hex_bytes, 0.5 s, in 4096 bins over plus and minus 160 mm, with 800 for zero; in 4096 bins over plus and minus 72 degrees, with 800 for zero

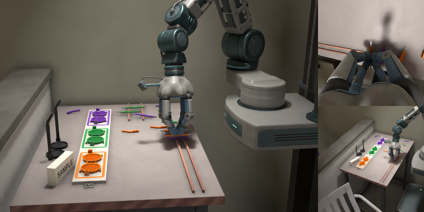R 51 445 1153, 4 97 -25, 60 18 78, 4, tips 0 -12 158, 11 0 157, 0 11 157, -12 0 158. Base. Camera 494, 0 31 95, 100 0 0

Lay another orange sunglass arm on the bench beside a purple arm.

7937EB85881580F85BFFF8007EF80381980080D80081980D7ED80080D800800800
